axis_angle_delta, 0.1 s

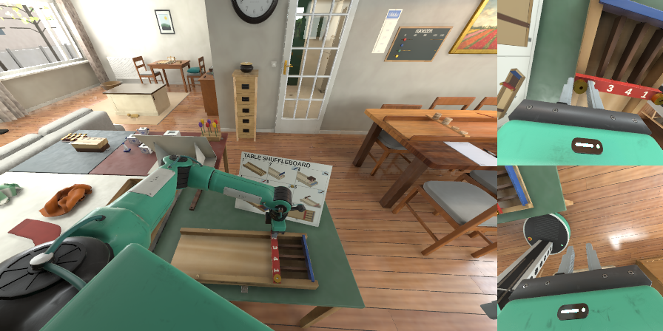R 384 -358 340, 0 1 -100, 40 -92 -1, 24. L 499 95 70, -3 2 -100, -90 -43 2, 26. Base. Head 26 40. Camera 129 35 740, 69 33 -65, 43 -90 0

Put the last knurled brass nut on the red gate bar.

right position: 0.1 0.0 0.0
left position: 0.3 0.0 -0.2; rotation: 0.00 0.00 -1.00 26.9; gripper: 0.0
base: 0.0 0.0 0.0
head: -0.1 0.0
